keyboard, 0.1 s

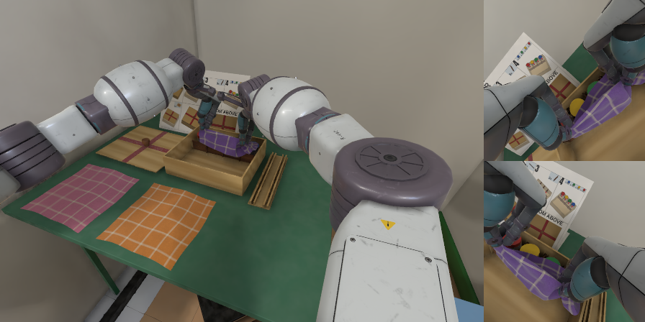R 10 458 741, -18 98 -2, 23 6 97, 0, tips 19 49 154, 29 63 155, 6 63 154. L -132 426 797, -21 98 -1, -48 -11 -87, 0, tips 21 -41 152, 29 -59 154, 6 -55 151. Base. Camera 1376, 1 60 80, 100 -1 0

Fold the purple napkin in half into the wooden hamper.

R> a4 f7 s5 L> a5 f8 s5
